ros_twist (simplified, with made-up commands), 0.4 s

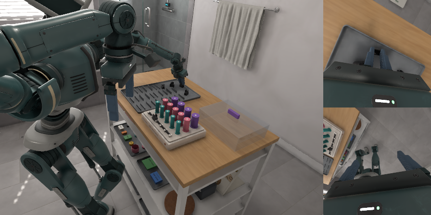R 349 -227 379, 0 0 -100, 0 -100 0, 110. L 453 671 42, 24 35 -90, 81 -58 -1, 17. Base. Camera 518 -667 662, -12 84 -53, 98 18 5

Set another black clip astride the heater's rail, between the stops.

right_twist: {linear: {x: 0.000, y: 0.000, z: 0.000}, angular: {x: 0.00, y: 0.00, z: 0.00}}
right_gripper: {position: 0.110}
left_twist: {linear: {x: 0.000, y: -0.004, z: 0.065}, angular: {x: 0.00, y: 0.00, z: 0.00}}
left_gripper: {position: 0.000}
cmd_vel: {linear: {x: 0.000, y: 0.000}, angular: {z: 0.000}}
